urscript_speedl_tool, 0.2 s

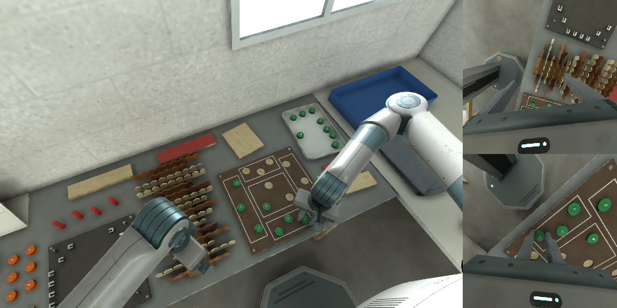R 237 856 261, 0 100 1, -90 0 43, 28. L -128 662 117, 0 100 0, -76 0 65, 128. Base. Camera 880, -2 85 53, 100 3 0

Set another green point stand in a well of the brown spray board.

speedl(in_tool([-0.002, 0.001, -0.001, 0.01, 0.01, 0.00]), a=5) # right
rq_move(171) # right
speedl(in_tool([0.000, 0.000, 0.000, 0.00, 0.00, 0.00]), a=5) # left
rq_move(0) # left
set_base([0.000, 0.000, 0.00])
